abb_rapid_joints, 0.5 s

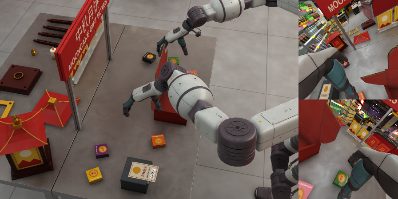R joints 70 62 -61 101 54 -52 28, 742 -345 885, -1 0 -100, 97 23 -1, 119, tips 21 -13 152, 30 129 154, 6 130 154. L joints 112 44 -103 103 50 -73 88, 788 185 994, 0 0 -100, -95 -32 0, 119, tips 22 13 152, 30 -129 154, 6 -130 154. Torso joints 498. Base. Camera 538 1250 2246, 14 -66 -74, -98 -21 0
T_ROB_R: MoveAbsJ [70.0,61.6,-61.3,100.8,54.3,-52.2,28.4], vmax, fine, tool0;
T_ROB_R: g_MoveTo 119.0;
T_ROB_R: Set_thumb [21.3,-13.3,152.0];
T_ROB_R: Set_index [29.9,129.1,153.7];
T_ROB_R: Set_middle [5.7,130.1,154.5];
T_ROB_L: MoveAbsJ [112.4,44.2,-103.4,103.4,50.4,-73.1,87.6], vmax, fine, tool0;
T_ROB_L: g_MoveTo 119.0;
T_ROB_L: Set_thumb [21.5,13.2,152.0];
T_ROB_L: Set_index [29.9,-129.2,153.7];
T_ROB_L: Set_middle [5.8,-130.1,154.5];
Set_torso [498.3];
Set_base [0.0,0.0,0.0];

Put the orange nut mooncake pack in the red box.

T_ROB_R: MoveAbsJ [69.3,61.4,-61.6,100.3,53.8,-51.4,28.4], vmax, fine, tool0;
T_ROB_R: g_MoveTo 89.0;
T_ROB_R: Set_thumb [21.6,4.5,153.2];
T_ROB_R: Set_index [29.8,111.6,154.9];
T_ROB_R: Set_middle [5.8,111.3,154.4];
T_ROB_L: MoveAbsJ [106.6,46.9,-106.6,108.3,42.1,-73.1,96.7], vmax, fine, tool0;
T_ROB_L: g_MoveTo 89.0;
T_ROB_L: Set_thumb [21.8,-4.6,153.3];
T_ROB_L: Set_index [29.8,-111.7,154.9];
T_ROB_L: Set_middle [5.9,-111.3,154.4];
Set_base [0.1,0.1,0.0];
